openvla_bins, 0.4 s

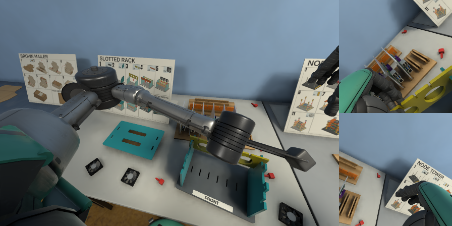R 321 -44 270, 6 72 69, 46 -63 62, 96, tips 15 -12 123, 21 106 124, 4 106 125, -13 107 122, -28 104 102. L 169 103 395, 9 69 72, -44 68 -59, 0, tips 15 -38 125, 24 -54 125, 5 -53 125, -10 -43 56, -22 -42 51. Base. Head 28 37. Camera 1289, -6 -72 -69

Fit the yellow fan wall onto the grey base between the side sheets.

128 128 128 128 128 128 255 128 128 128 128 128 128 128 128 128 128 128 128 128 128 128 129 133 134 128 128 128 0 128 128 128 128 128 128 128 128 128 128 128 128 128 128 128 128 128 128 128 128
